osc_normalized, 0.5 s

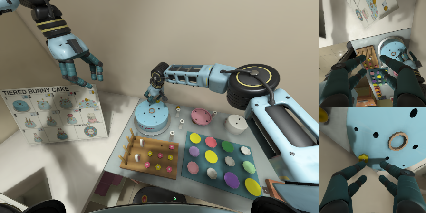R 604 35 123, 27 20 -94, -59 81 0, 30, tips 18 -23 131, 19 23 131, -19 22 131, -19 -22 131. L 444 233 362, -9 -16 -98, 89 -46 0, 29, tips 19 23 131, 19 -22 131, -19 -22 131, -19 23 131. Base. Camera 133 1 579, 66 -1 -75, -1 -100 0

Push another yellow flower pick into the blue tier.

[-0.001, 0.000, 0.030, 0.000, 0.000, 0.000, 0.48, -0.006, 0.008, 0.003, 0.000, 0.000, 0.000, 0.000, 0.000, 0.000, 0.000, 0.000, 0.000, -0.003, -0.001, 0.001, 0.000, 0.000, 0.000, 0.48, 0.000, 0.000, 0.000, 0.000, 0.000, 0.000, 0.000, 0.000, 0.000, 0.000, 0.000, 0.000, 0.000, 0.000, 0.000]
